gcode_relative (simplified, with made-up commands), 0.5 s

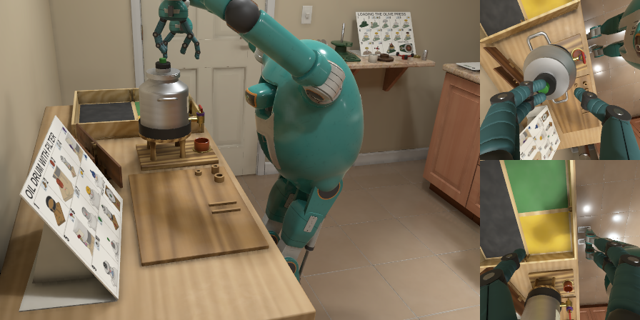R 363 -360 273, 0 -1 -100, -100 6 0, 108, tips 0 -63 145, 12 62 147, -12 62 146. L 448 -5 374, 2 1 -100, -93 36 -2, 43, tips 0 31 145, 12 -29 147, -12 -29 146. Base. Camera 674 1483 683, -27 -87 -42, -96 28 4

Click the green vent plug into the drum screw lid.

T1 G91 G1 X0.0 Y0.0 Z0.0 A0.0 B0.0 C0.0 S108.2
T2 G91 G1 X-80.5 Y10.0 Z-3.8 A-0.2 B0.3 C-20.1 S54.8
